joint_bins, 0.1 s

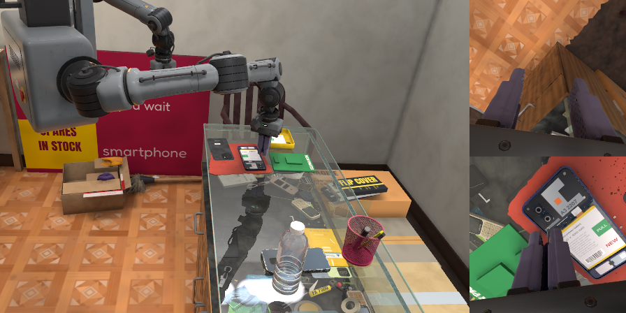R joints 105 31 -118 72 -74 18 97, 596 -280 1019, 0 0 -100, -55 84 0, 9. L joints 122 42 -127 109 -69 18 63, 474 252 1061, 0 -1 -100, 100 0 0, 50. Torso joints 459. Base. Camera -258 -1244 1723, 52 69 -50, 82 -56 9

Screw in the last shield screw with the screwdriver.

131 127 124 130 130 130 175 0 129 128 128 128 128 129 128 136 127 128 128 128
